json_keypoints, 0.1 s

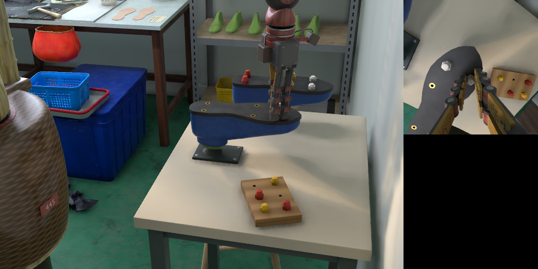R 615 361 157, 0 0 -100, 69 -72 0, 16. Camera 907 -718 697, -36 80 -48, 92 40 -3
{"arm": {"points": [615.2, 361.4, 276.9, 602.4, 373.8, 156.9, 627.3, 347.7, 156.9]}}

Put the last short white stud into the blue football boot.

{"arm": {"points": [615.4, 361.7, 276.8, 599.0, 377.7, 156.8, 630.9, 344.3, 156.9]}}
